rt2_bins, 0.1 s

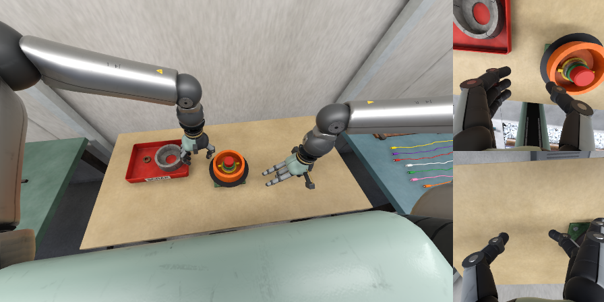R 352 -300 162, 1 0 -100, -4 100 0, 69, tips 0 -44 145, 23 101 131, 0 43 147, -23 101 131. L 463 60 210, 0 6 -100, 0 -100 -6, 60, tips 0 40 145, 23 -38 147, 0 -38 147, -23 -38 147. Base. Head -7 56. Camera 125 -11 739, 55 -7 -83, -13 -99 0

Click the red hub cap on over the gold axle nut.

1 128 128 128 128 128 128 115 128 128 128 128 128 128 128 128 128 128 128 128 128 128 128 128 128 128 133 128 128 128 128 128 128 128 128 128 128 128 128 128 128 128 128 128
